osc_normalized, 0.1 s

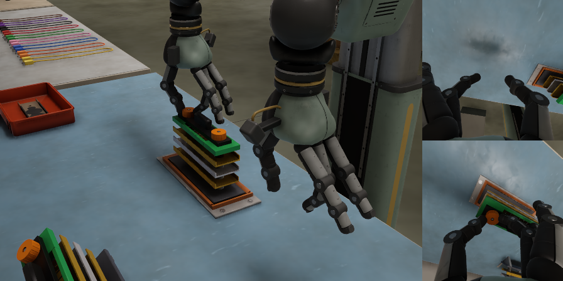R 427 9 139, 0 0 -100, -55 84 0, 19, tips 0 -19 145, 23 78 145, 0 17 146, -23 79 145. L 459 369 148, 0 0 -100, 16 -99 0, 44, tips 0 32 145, 23 -103 129, 0 -30 147, -23 -101 131. Base. Camera 813 776 488, -44 -78 -45, -87 50 -1

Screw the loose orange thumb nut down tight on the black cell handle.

[0.000, 0.000, 0.000, 0.000, 0.000, 0.000, 0.94, 0.000, -0.048, 0.022, 0.000, 0.000, 0.000, 0.000, 0.068, 0.037, 0.000, 0.000, 0.000, 0.000, 0.000, 0.000, 0.000, 0.000, 0.000, 0.29, 0.000, 0.000, 0.000, 0.000, 0.000, 0.000, 0.000, 0.000, 0.000, 0.000, 0.000, 0.000, 0.000, 0.000, 0.000]
